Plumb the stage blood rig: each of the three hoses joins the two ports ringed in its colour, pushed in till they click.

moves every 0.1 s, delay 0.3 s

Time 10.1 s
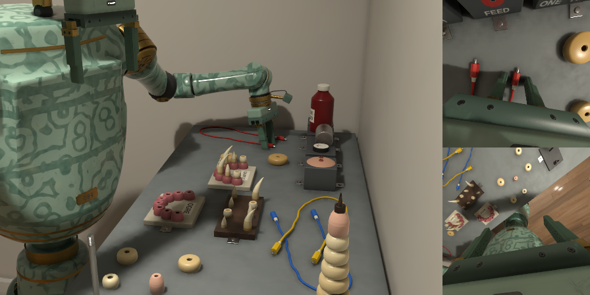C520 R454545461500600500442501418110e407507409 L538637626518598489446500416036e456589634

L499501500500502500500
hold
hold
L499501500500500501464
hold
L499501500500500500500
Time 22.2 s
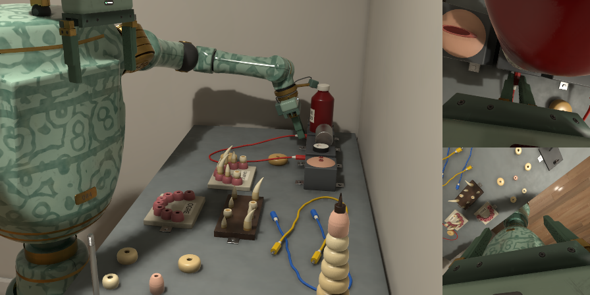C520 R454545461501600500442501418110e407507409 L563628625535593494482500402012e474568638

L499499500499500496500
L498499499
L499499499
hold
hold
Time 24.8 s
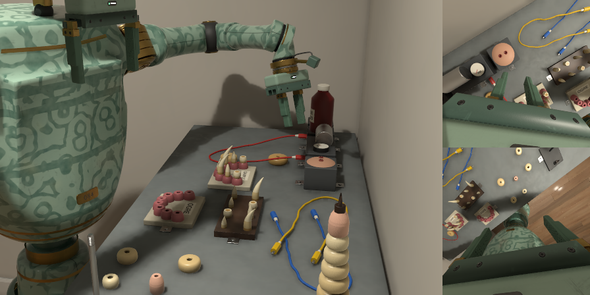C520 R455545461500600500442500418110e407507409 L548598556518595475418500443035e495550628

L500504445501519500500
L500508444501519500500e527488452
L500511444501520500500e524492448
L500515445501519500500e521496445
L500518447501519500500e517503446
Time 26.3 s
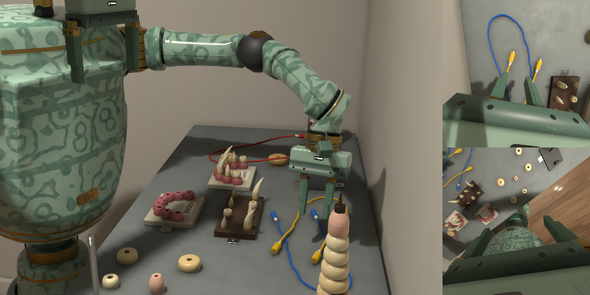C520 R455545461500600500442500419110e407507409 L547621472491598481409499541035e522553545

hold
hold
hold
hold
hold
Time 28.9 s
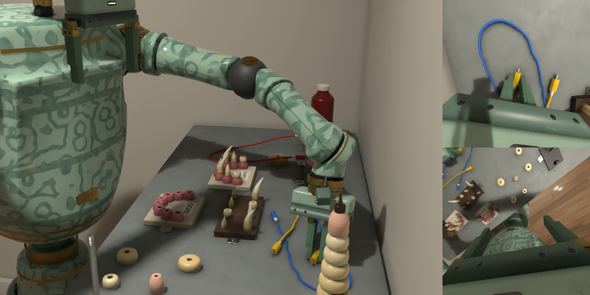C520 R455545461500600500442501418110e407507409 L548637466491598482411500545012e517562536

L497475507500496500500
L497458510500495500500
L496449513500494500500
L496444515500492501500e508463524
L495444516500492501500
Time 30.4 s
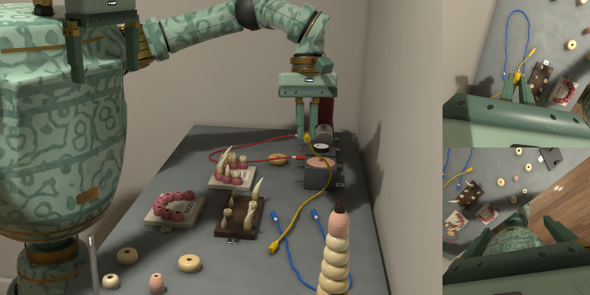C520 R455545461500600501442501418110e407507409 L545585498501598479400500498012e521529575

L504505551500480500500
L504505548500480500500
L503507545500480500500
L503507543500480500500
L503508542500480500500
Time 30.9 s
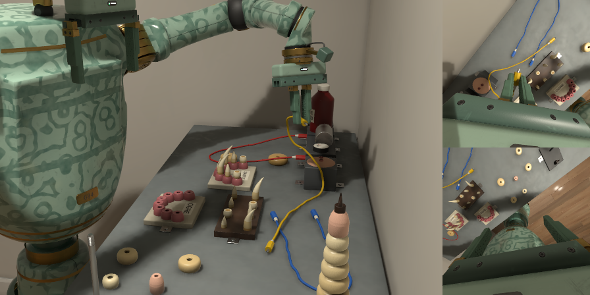C520 R455545461500600501442501419110e407507409 L547586525508598479407500463012e514532600

L503508540500480500500
L504508538500480499500
L504509537500480499500
L503511537499480499500
L502512537499480500500
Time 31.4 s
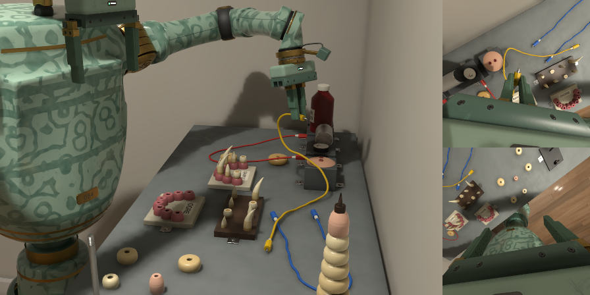C520 R455545461500600501442501419110e407507409 L548590547516597483426500433012e505541617

L503514540500480500500
L503517542501480500500e478524515
L502522545501481500500
L502527546501483501500
L501532546501486502500
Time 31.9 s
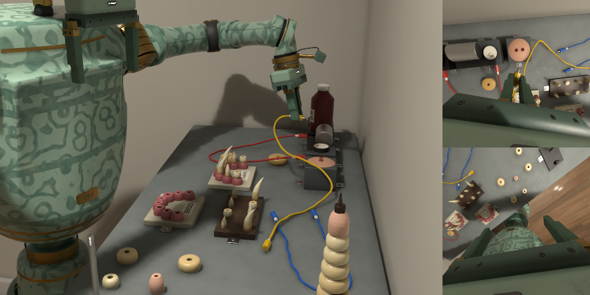C520 R455545461500600501442501419110e407507409 L550597567522597489455499411012e495551628

L501536542501488503500
L501542529501492502500
L502545515e497496502
L502538506500499500500e502492500
L501527501e505490499
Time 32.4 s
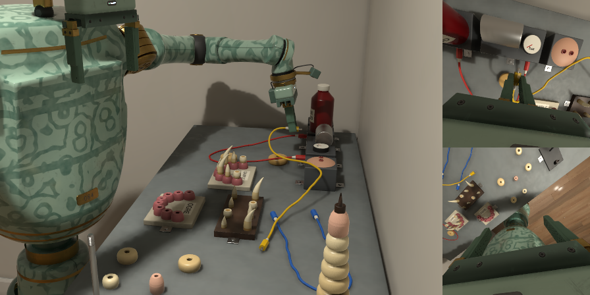C520 R455545461500600500442501419110e407507409 L551613589521598496481500402012e483562635

L501515499e504493499
L500507499e503495499
L500501499
hold
hold
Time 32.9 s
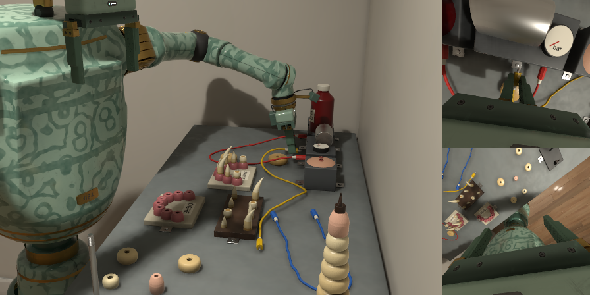C520 R455545461500600500442501419110e407507409 L552628592520598496482500402012e483559635

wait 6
L503499499
L507499499
L509499499
L510500500
L511500499
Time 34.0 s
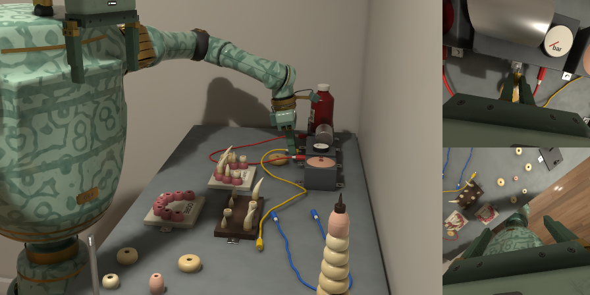C520 R455545461500600500442501419110e407507409 L552628591520598496482500402012e484558635

L513499497
L515499496
L517499496
L516499496
hold
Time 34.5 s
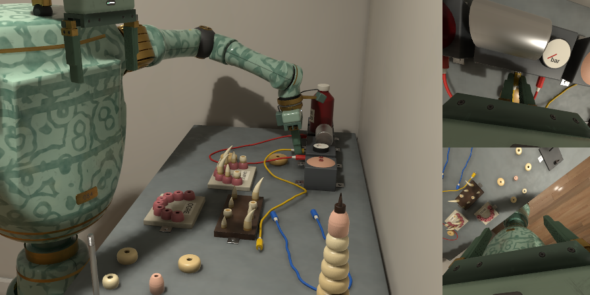C520 R454545462501600500442501418110e407507409 L556628592519598497483500402012e488556632

hold
hold
L506499497
L500499498
L498499498
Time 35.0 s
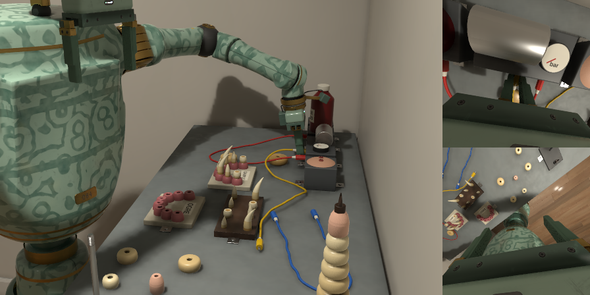C520 R454545462501600500442501418110e407507409 L557629591517598497482500402012e491555631

L498499498
hold
hold
hold
L499499498499500500523
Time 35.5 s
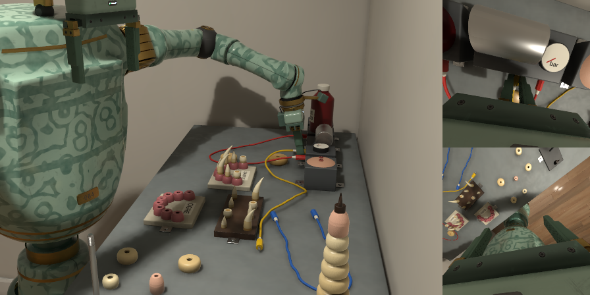C520 R455545461500600500442500419110e407507409 L557629591520598497483501402012e489556632

L499496498
L496485498500501500500
L494473499500502500500
L491462493500505500500
L488458484500509500500
L485467470500514501500
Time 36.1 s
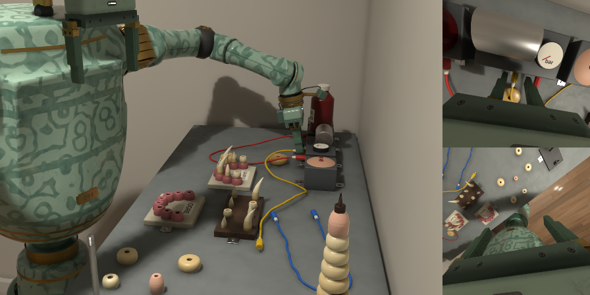C520 R455545461500600500442501419110e407507409 L556625591521598497482500402035e488556633

L483481459501517501500
L482491453501519501500
L482495451500520501500
L481497451500520502500
L480498451500520501500
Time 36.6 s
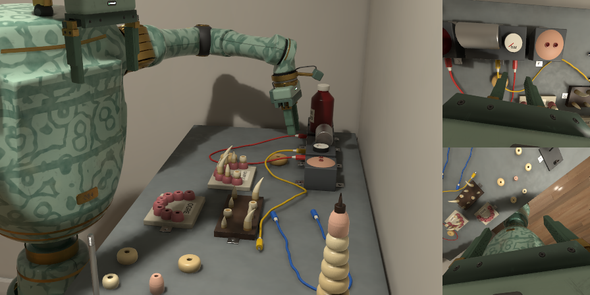C520 R455545461500600500442501419110e407507409 L549609577519598493461501408035e488555633

L480499450500520501500
L481499450500520501500
L481499451501519501500
L480499451500519501500e528485467
L480500451500519500500
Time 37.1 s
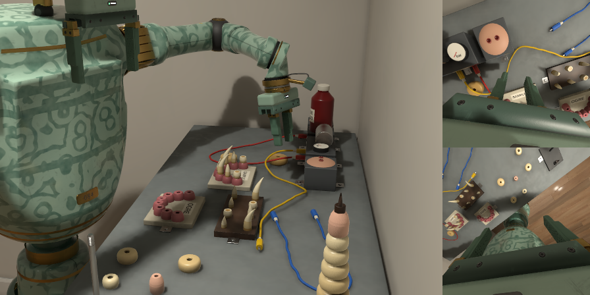C520 R455545461500600500442500419110e407507409 L540608551513598488431500428035e499550624

L481499451500520500500
L481500451501520501500
L482501450500519501500
L482503450500519500500
L484504450500520500500
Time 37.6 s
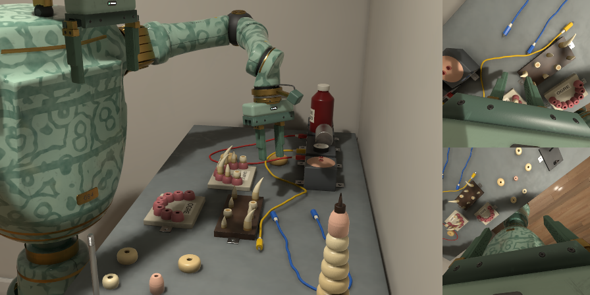C520 R455545461500600500442500419110e407507409 L530608526507599485410500456035e513543606

L486507449500520500500
L488510449500519500500e509501446
L492513451500518500500
L496515455500516500500
L499516465500512500500
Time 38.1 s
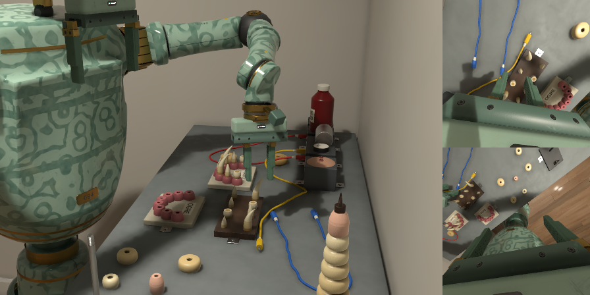C520 R455545461500600500442500419110e407507409 L521611499501599486400500490035e523541580

L502513477499508499500
L502508488499505499500
hold
L501500499
hold
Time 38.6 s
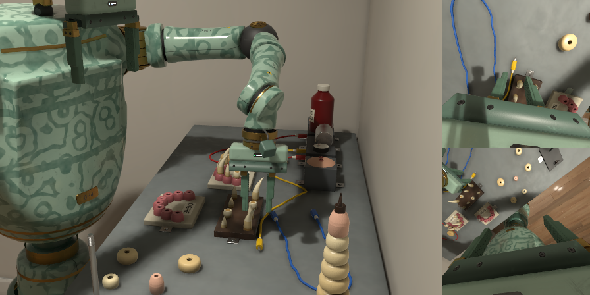C520 R455545461500600500442501418110e407507409 L520619481498599486401500513035e524545559

hold
hold
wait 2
L500510499
L501520498
L501529497
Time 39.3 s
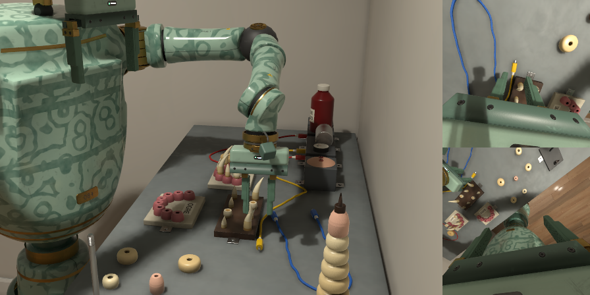C520 R455545461500600500442501419110e407507409 L520619480498599486401500514035e524546557

L502531496
L500529497
L500523498
L500516499
L500510500
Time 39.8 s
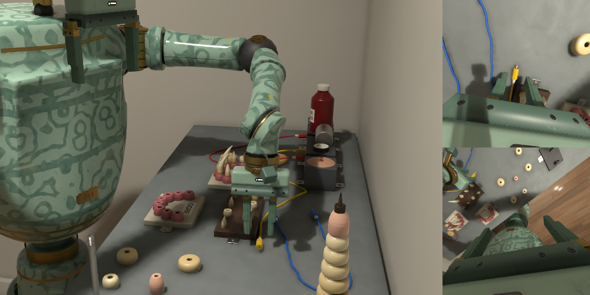C520 R455545461500600500442501419110e407507409 L521631479498599486401500514035e524553555

L500505500
hold
L500504500500500500465
hold
hold
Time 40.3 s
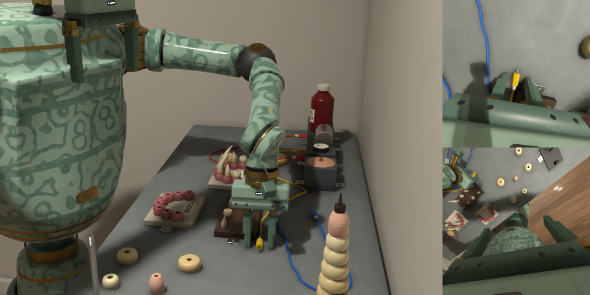C520 R454545461500600500442501418110e407507409 L521637478498599486401500514035e523557553

hold
L504497500
L511486499500501500500
L519471500499502500500
L523459503499502500500
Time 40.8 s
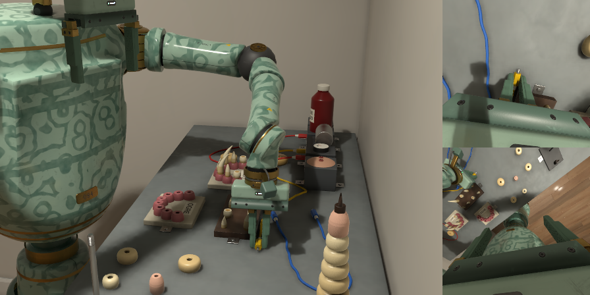C520 R454545461500600500442501418110e407507409 L521637478498599486401500514012e523557553

L526452506498501500500
L527450508498501501500
L526451511497501501500
L525451515497500500500e500476519
L524452518497499500500
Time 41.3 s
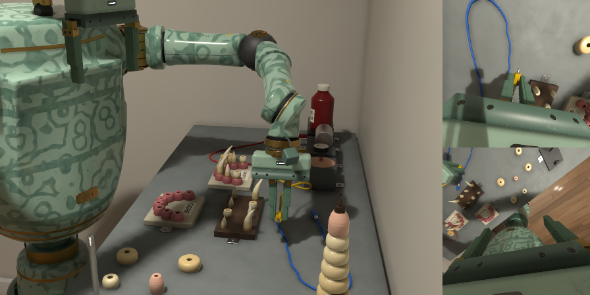C520 R455545461500600500442501419110e407507409 L534617480497599484401500517012e524548559

L523452520496499501500
L522452522496498501500
L521453524495498501500
L521453524495498501500
L520453525495498501500
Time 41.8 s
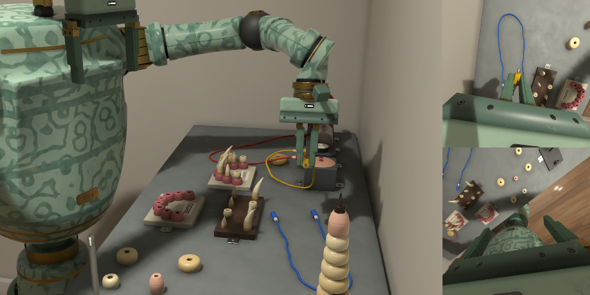C520 R455545461500600501442501419110e407507409 L546592489496597477401500515012e524538570

L520454526496497500500
L519454528495495500500
L517456531495494500500
L516458534495493500500
L515459536494492500500e491487521
